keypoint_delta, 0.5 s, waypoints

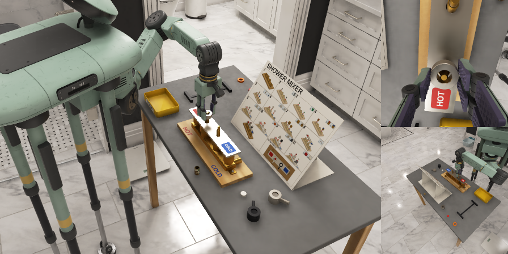R 63 868 1130, 0 100 0, -85 1 -53, 36. Base. Camera 1022, 0 64 77, 100 0 0

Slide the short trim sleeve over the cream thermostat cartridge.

R500514499495500497505500503
